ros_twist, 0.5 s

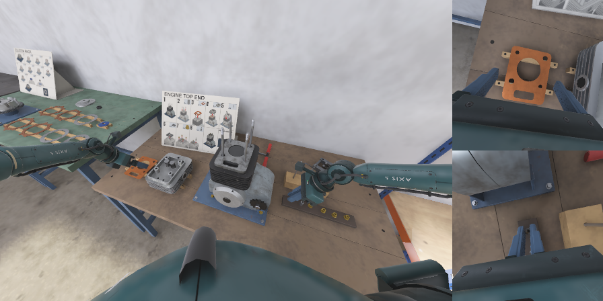R 386 -304 45, 18 38 -91, 90 -44 0, 11. L 638 351 60, 45 -22 -87, -47 -88 -1, 110. Base. Head -7 43. Camera 112 -11 581, 73 -9 -68, -13 -99 0

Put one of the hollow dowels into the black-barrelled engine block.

right_twist: {linear: {x: 0.013, y: 0.020, z: 0.231}, angular: {x: -0.02, y: 0.00, z: 0.00}}
right_gripper: {position: 0.008}
left_twist: {linear: {x: 0.000, y: 0.000, z: 0.000}, angular: {x: 0.00, y: 0.00, z: 0.00}}
left_gripper: {position: 0.110}
cmd_vel: {linear: {x: 0.000, y: 0.000}, angular: {z: 0.000}}
head: {pan: 0.00, tilt: 0.00}
